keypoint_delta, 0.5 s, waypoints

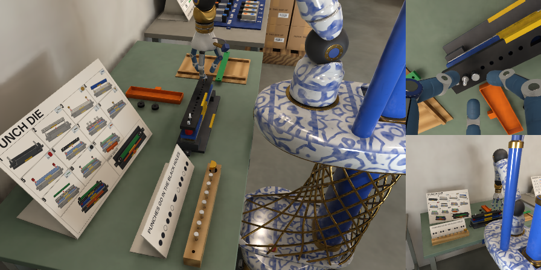R 6 560 980, 0 100 0, -95 0 -32, 39, tips 0 -28 146, 24 14 146, -24 14 146. Base. Camera 1530, 0 66 75, 100 0 0

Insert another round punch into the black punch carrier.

R500524499487499497511499505t500507500i493497500m505497500 B500500500
